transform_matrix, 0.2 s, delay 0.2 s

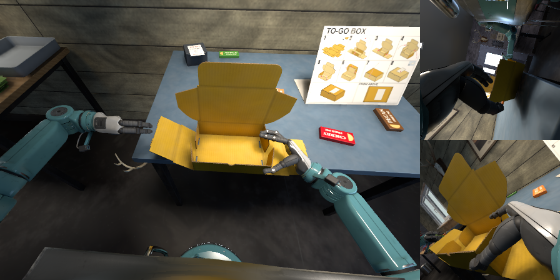R 451 -149 869, 3 99 -13, 99 -1 16, 96, tips 15 -19 119, 21 101 126, 11 115 120. L 488 252 896, 40 -71 -59, 37 71 -60, 56, tips 15 -11 124, 21 -82 126, 4 -83 125. Base. Head 4 54. Camera 151 6 1325, 59 4 -81, 7 -100 0
right matrix: -0.161 0.986 0.032 0.451 0.133 -0.010 0.991 -0.149 0.978 0.164 -0.129 0.869; gripper: 0.096; thumb: 0.015 -0.019 0.119; index: 0.021 0.101 0.126; middle: 0.011 0.115 0.120
left matrix: -0.837 0.375 0.398 0.488 -0.019 0.707 -0.707 0.252 -0.546 -0.599 -0.585 0.896; gripper: 0.056; thumb: 0.015 -0.011 0.124; index: 0.021 -0.082 0.126; middle: 0.004 -0.083 0.125
base: 0.000 0.000 0.000
head: 0.070 0.942

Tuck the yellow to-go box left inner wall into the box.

right matrix: -0.126 0.992 0.030 0.452 0.129 -0.013 0.992 -0.150 0.984 0.129 -0.126 0.863; thumb: 0.015 -0.018 0.120; index: 0.021 0.103 0.126; middle: 0.004 0.113 0.121
left matrix: -0.840 0.380 0.388 0.488 -0.008 0.706 -0.708 0.226 -0.543 -0.597 -0.590 0.858; index: 0.021 -0.082 0.125
head: 0.072 0.942
